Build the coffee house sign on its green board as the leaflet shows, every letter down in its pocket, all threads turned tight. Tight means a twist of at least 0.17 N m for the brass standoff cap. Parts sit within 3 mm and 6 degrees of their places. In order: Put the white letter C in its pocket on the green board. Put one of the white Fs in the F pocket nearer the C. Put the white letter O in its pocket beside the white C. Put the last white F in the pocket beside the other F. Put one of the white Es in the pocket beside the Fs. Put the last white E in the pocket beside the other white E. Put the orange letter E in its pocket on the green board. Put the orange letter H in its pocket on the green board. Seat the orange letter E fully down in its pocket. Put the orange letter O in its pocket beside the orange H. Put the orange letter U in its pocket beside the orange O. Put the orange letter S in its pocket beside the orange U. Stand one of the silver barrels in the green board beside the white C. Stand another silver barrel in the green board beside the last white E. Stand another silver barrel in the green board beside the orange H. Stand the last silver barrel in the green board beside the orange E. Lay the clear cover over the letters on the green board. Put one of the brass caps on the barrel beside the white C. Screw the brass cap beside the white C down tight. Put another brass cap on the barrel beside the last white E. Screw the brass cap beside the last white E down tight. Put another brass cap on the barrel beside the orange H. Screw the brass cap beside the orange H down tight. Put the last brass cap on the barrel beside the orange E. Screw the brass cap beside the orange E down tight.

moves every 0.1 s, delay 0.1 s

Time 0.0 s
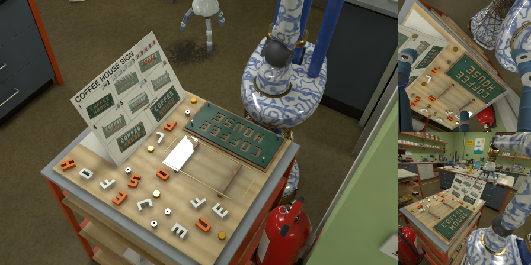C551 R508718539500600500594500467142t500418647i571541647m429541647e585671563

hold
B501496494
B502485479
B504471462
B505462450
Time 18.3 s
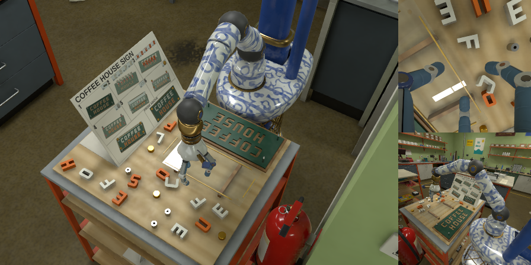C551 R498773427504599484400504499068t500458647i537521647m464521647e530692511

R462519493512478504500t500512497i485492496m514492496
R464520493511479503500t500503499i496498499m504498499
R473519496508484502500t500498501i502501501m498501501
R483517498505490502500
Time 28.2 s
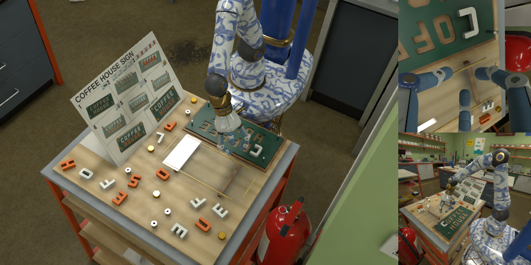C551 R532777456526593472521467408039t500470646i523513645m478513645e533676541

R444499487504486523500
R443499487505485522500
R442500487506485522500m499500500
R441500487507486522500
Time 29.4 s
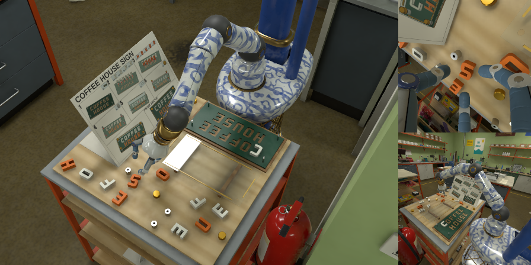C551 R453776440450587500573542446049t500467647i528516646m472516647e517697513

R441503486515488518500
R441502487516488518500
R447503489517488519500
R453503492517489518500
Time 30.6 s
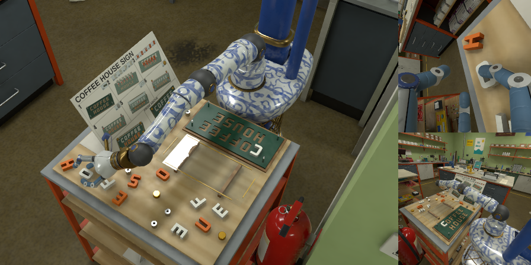C551 R407782437417554512554584493049t500467647i528516646m472516647e506738495

R503492498t500503500i498499500m502499500
R509485495t500504499i496498499m505498499
R524488490501499498500t500513496i484491494m516491494
R538495484502497495500t500501500i499500500m501500500
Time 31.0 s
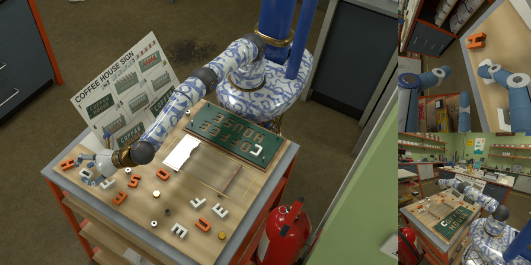C551 R410779435417554512554584493042t500471646i525515646m475515646e507736495

R548498483502494492500t500508498i491495497m509495497
R554500484503491489500t500495502i506504503m494503503
R556500486504490488500e513468508
R557501485504490487500
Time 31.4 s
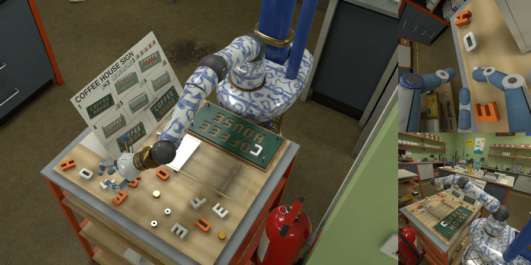C551 R431778428423564505564577502032t500475645i520512645m480512645e514722495

R555500485503489487500
R555500484502489488500
R555500484502489489500i501500500
R556500484502488489500
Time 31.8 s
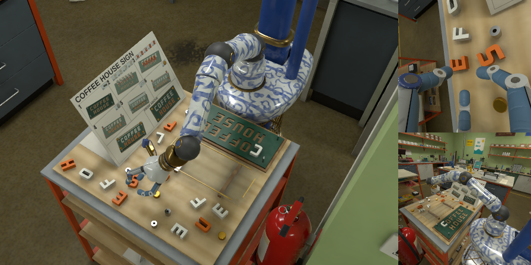C551 R456779421435576497574565517041t500471646i524515646m476514647e520712498

R556500485502487488500
R555501485501487489500
R552501485500486489500
R548500487500484488500
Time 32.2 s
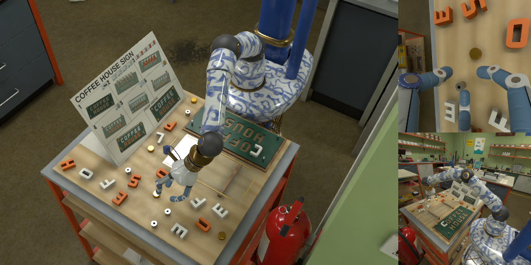C551 R481780414448585487578553533041t500471646i525514646m476514647e525706500

R542500491499485489500
R537502493499489492500
R526507495499494495500
R514512497
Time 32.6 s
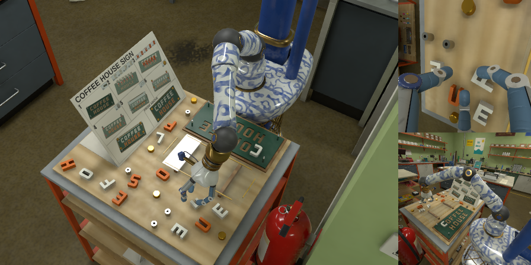C551 R499781410463590478577543548041t500471646i525514646m476514647e526702503

R505509499
hold
R500500501
hold
R500501500
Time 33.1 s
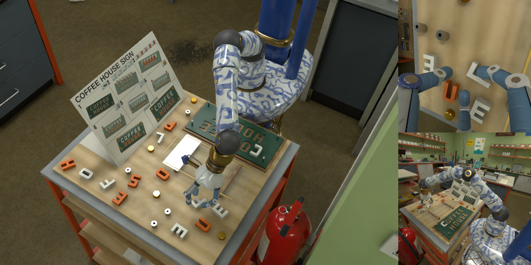C551 R501784410464591478577542548041t500471646i525514646m476514647e526702502

R498508503
R496515506
R497516505
R499513502
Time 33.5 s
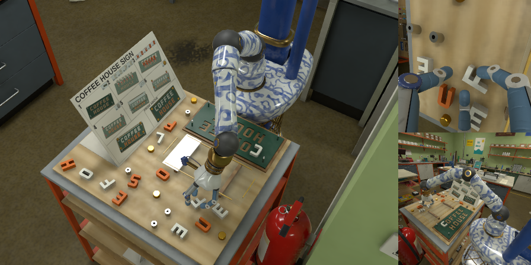C551 R500788411464591478577542548041t500471646i525514646m476514647e526703502

R500507500
R500502500
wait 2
Ri493496500m506496500
hold
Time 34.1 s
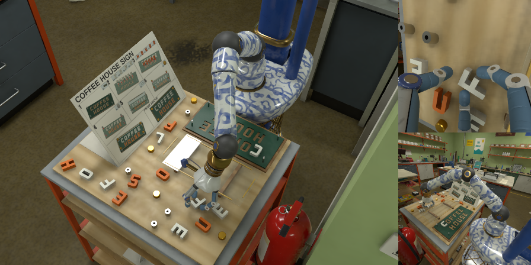C551 R500791412464591478577542548041t500471646i525514646m476514647e525704501

hold
Rm503499500
Ri496498499m504499499
Ri495498499m506499499
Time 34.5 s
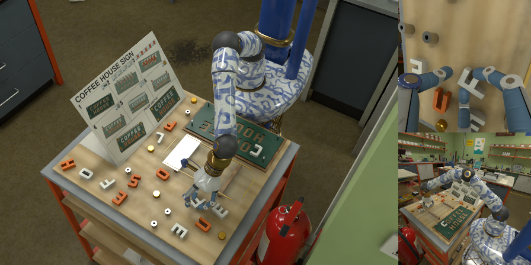C551 R500791412464591478577542548034t500471646i520511647m480511647e525704501

Ri494497499m508499498
Ri493498499m509499498
Ri491498498m509500497
Ri490499496m509500496
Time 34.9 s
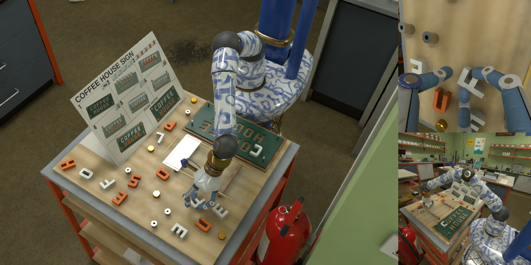C551 R500791412464591478577542548032t500471646i520510648m481510647e525704501

hold
hold
R500491500
R501482503
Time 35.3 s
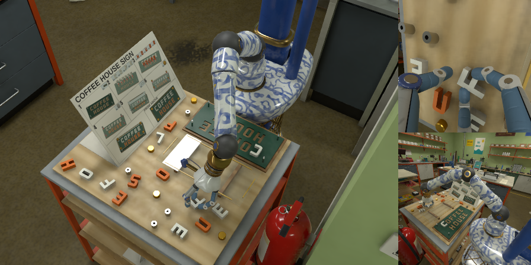C551 R500791412464591478577542548032t500471646i519510647m481511647e525704501

R509481515500499500500
R517486528500496500500e503473525
R523492540500494500500
R527497547501494500500
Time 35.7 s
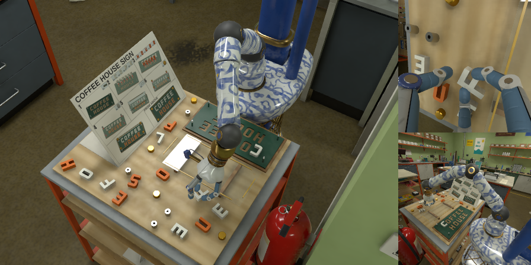C551 R504784418465590476575543550032t500471646i519510647m481511646e527696508

R530500550501494500500
R530500550501493499500
R529500551501493499500
R529501550501493499500
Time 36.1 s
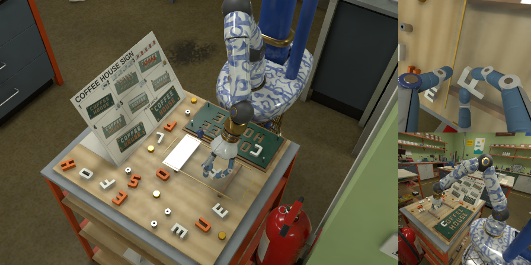C551 R516783438467590472570543557032t500471646i519510647m481511646e534682524

R530501550502493499500
R529501549502494500500
R527501545501494500500
R523502539501495500500
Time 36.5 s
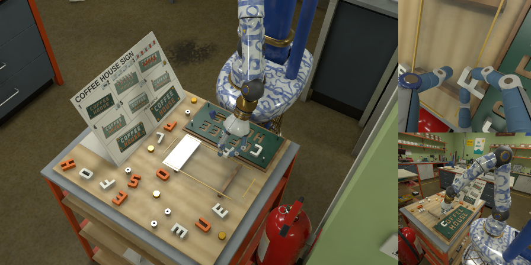C551 R528783460470590469563543564032t500471646i519510647m481511646e545673541

R516506528501496499500
R509509515
R504507506
hold
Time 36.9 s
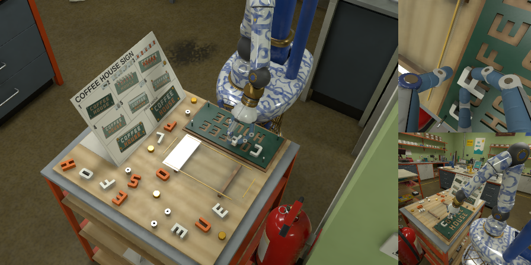C551 R536785472472590467559543568032t500471646i519510647m481511646e553671550

hold
hold
R500500500501499500500
R499500501501497500500
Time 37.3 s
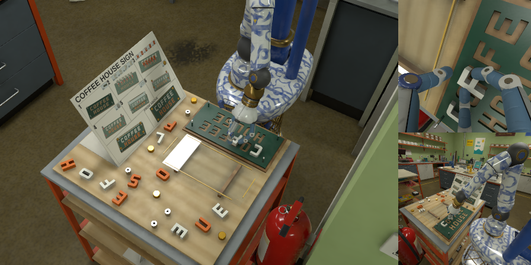C551 R536786473472590468559543568032t500471646i519510647m481511646e553671550

R499501501501495499500
R499503500501496499500
R499504500
R500505500
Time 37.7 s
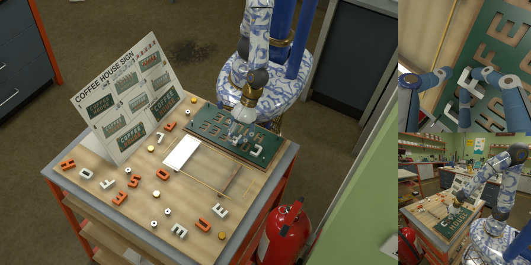C551 R536787473475591468556541572032t500471646i519510647m481511646e553671550

R501505501
R500503500
hold
hold
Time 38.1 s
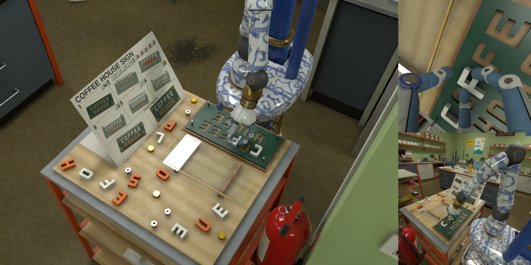C551 R536789473475591468556541572032t500471646i519510647m481511646e551671548

hold
Ri500501500m501500500
Ri499500500m501500500
R500499500t500499500i501500500m499500500
Rt500498500i501501500m499501500
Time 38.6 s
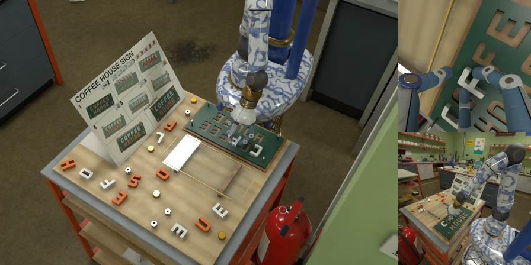C551 R536789473475591468556541572033t500471646i520510647m481511647e551671548

Rt500497500i501501500m498501500
Rt500496500i502502500m498502500
Rt500495500i508505499m493505499
Rt500497500
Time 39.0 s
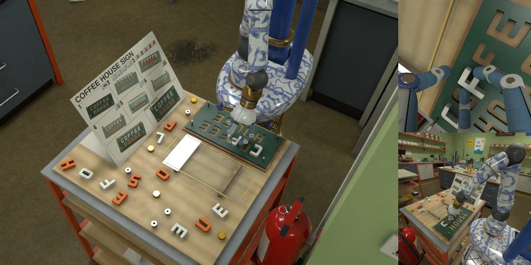C551 R536788473475591468556541572039t500467647i522511647m478513647e551671548

Rt500501500i505504500m494503500
hold
Ri501502500
hold
Ri501503500
Ri502502500
R500499500m498501501
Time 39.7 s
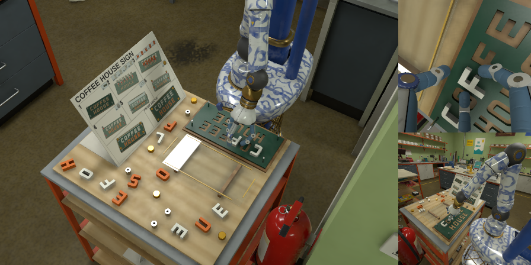C551 R536788473475591468556541572048t500467647i528515646m473516646e551671548

Ri502502501
R499494500i500501500
R499484500
R496474499i499499500
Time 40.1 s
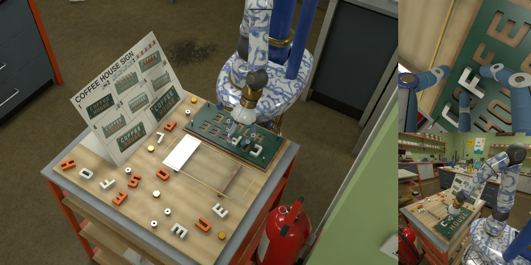C551 R536787473475591468556541572050t500467647i529517647m471516647e552671550

R489465497500500501500m501500499
R475469491500502501500
R458484485501506502500
R445496481501509503500
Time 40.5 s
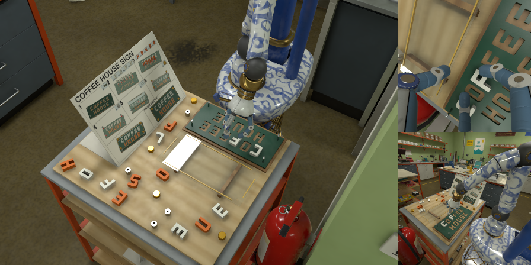C551 R530774471474591468556541572049t500468647i528516647m472516646e558670557

R442500479501510504500
R443500480501511505500
R443500480501512505500
R443501479500514506500
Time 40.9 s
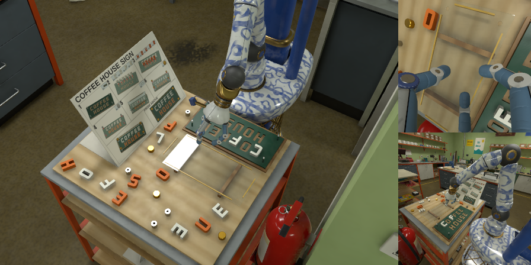C551 R506773462466590475564542564049t500468647i528516647m472516646e544672545

R442502479499517509500
R442502480499518511500
R443502480498518511500
R443503479497518512500
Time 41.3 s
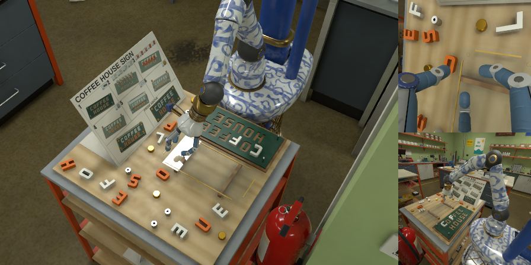C551 R480774454452586485573549547049t500468647i528516647m472516646e532679531

R443503479496518512500
R442502479496517513500
R442502479495517514500
R442503479494516515500
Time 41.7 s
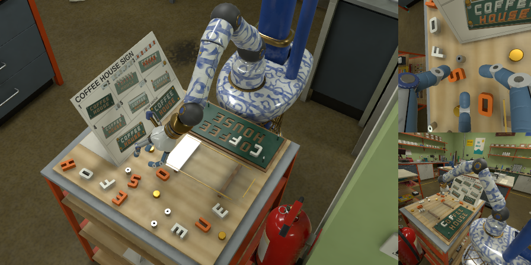C551 R455775445437577497574562525049t500468647i528516647m472516646e523691516

R442503479494515515500
R442503480493514515500
R442504480493513516500
R446505489494510513500
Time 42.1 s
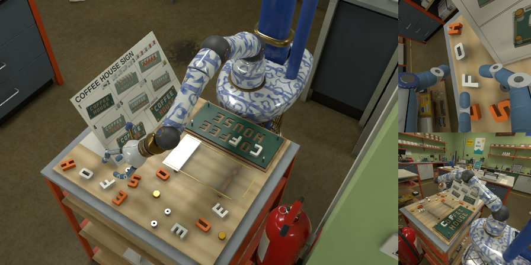C551 R430775437423564508564577502049t500468647i528516647m472516646e515712501

R451508503496505509500
R461512511
R477516508
R491515503
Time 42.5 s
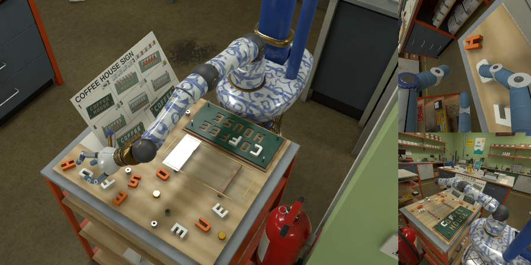C551 R409778437418555513555583492049t500468647i528516647m472516646e507734495

R498508500
hold
hold
hold
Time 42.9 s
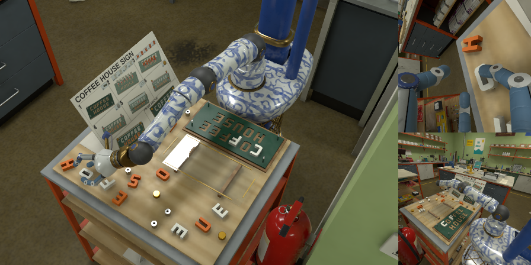C551 R407783438417554512554584492049t500468647i528516647m472516646e506736495

R500508504
R500515507500501500500
R500516505
R501513502
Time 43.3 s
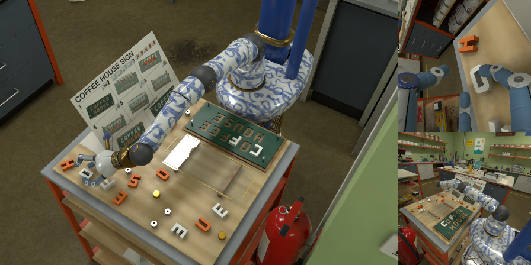C551 R407786439417554513553584492049t500468647i528516647m472516646e506735496

R501507500
R500502500
hold
hold
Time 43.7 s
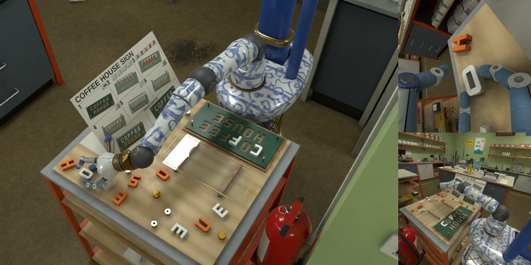C551 R407790440417554513553584492049t500468647i528516647m472516646e506736495

Ri493496500m507496500
hold
hold
hold
Ri496498499m503498500
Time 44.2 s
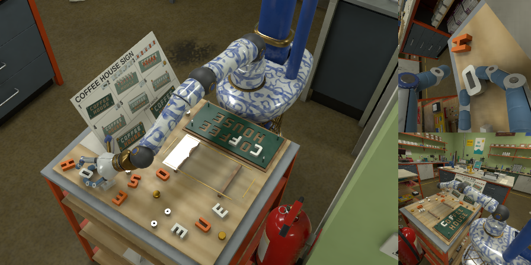C551 R407789440417554513553584492041t500468647i524513647m477513647e506736495

Ri494498499m505497500
Ri492498498m506497500
Ri491498498m507497499
Ri491499497m508498497
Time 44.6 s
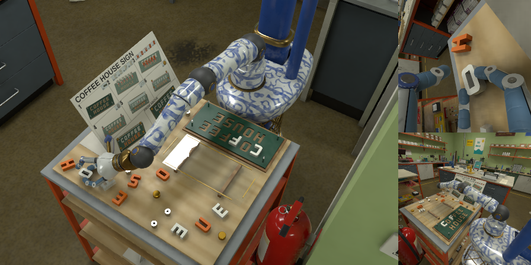C551 R407789440417554513553584492039t500468647i522512647m477512648e506736495

Ri491500497m509499496
hold
hold
R500490500
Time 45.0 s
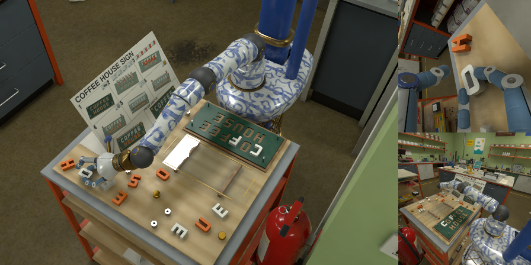C551 R407789440417554513553584492039t500468647i522512647m478511647e506736495

R501480498
R506472491499497499500
R513469481499494498500
R523476469500490498500
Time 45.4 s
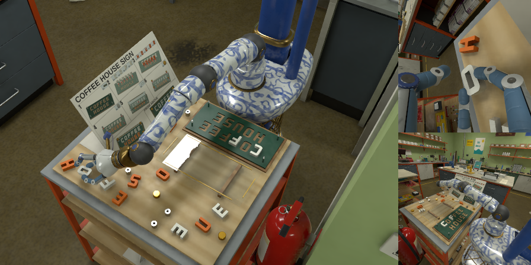C551 R408782438417555511554584492039t500468647i522512647m478511647e507733496

R533486460500486498500e513484497
R545492469500484499500e518461505
R554494483500484500500
R559495491500487500500
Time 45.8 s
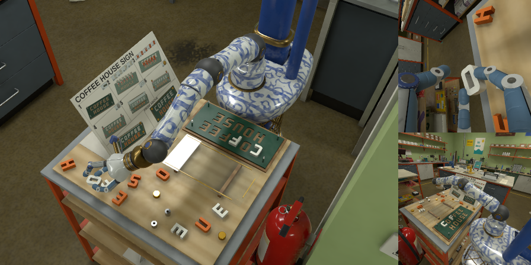C551 R422775423418556495556583503039t500468647i522512647m478511647e513722496

R559497491500490499500
R558497490500491499500
R558497491500492500500
R558498491500493500500
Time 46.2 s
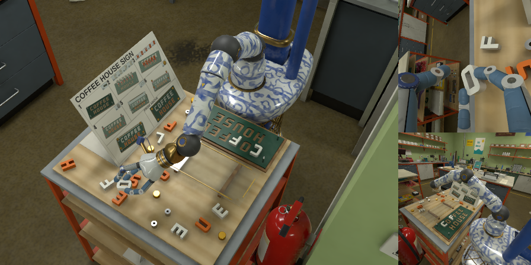C551 R448773419419556480554583513039t500468647i522512647m478511647e526705500

R558499491500495500500
R557503492500498500500
R553509493
R535524495
